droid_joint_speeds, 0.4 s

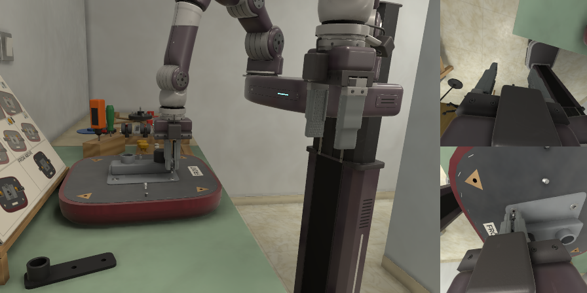R joints -24 46 24 94 -1 16 -57, 411 -33 904, 0 -1 -100, 99 -14 0, 10. L joints 43 10 28 111 0 31 -51, 298 408 1069, 0 -1 -100, -14 -99 1, 68. Torso joints 822. Base. Camera 641 777 1156, -40 -89 -23, -91 40 4

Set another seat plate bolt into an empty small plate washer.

[0.01, 0.06, 0.01, -0.04, 0.00, -0.03, 0.00, 0.91, 0.00, 0.00, 0.00, 0.00, 0.00, 0.00, 0.00, 0.28, 0.000, 0.000, 0.000, 0.000]
